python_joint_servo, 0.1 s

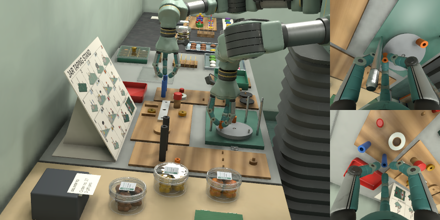R joints 81 29 -91 61 -124 98 82, 624 -250 886, 0 1 -100, -17 98 1, 25, tips 0 -21 147, 18 10 147, -18 10 147. L joints 85 24 -111 114 -129 84 -44, 406 79 843, 0 0 -100, -38 -92 0, 11, tips 0 14 146, 12 -7 146, -11 -6 147. Torso joints 396. Base. Camera 496 1540 1462, 6 -92 -38, -99 -9 6
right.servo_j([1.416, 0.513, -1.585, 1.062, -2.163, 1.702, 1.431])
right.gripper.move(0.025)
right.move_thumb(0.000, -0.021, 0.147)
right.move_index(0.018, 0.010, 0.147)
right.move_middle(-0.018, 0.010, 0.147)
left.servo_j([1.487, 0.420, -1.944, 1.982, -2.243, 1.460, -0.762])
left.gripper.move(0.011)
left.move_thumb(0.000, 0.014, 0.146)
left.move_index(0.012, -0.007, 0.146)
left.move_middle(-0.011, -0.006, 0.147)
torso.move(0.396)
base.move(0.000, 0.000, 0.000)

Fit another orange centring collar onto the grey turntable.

right.gripper.move(0.026)
right.move_index(0.018, 0.010, 0.146)
right.move_middle(-0.018, 0.010, 0.146)
left.servo_j([1.481, 0.420, -1.947, 1.978, -2.248, 1.456, -0.761])
left.gripper.move(0.000)
left.move_thumb(0.000, 0.007, 0.143)
left.move_index(0.005, -0.002, 0.142)
left.move_middle(-0.004, -0.001, 0.143)
